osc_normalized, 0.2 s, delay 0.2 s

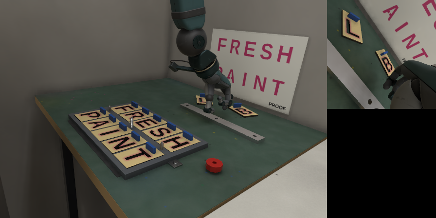R 354 -502 29, -15 -14 -98, 71 -70 0, 26, tips 16 18 107, 16 76 107, 6 43 74. Base. Camera -320 -415 285, 93 11 -36, 14 -99 5

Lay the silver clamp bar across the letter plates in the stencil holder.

[0.001, 0.000, -0.046, 0.000, 0.000, 0.000, 0.45, 0.000, 0.000, 0.000, 0.000, 0.000, 0.000, 0.000, 0.000, 0.000, 0.000, 0.000, 0.000]
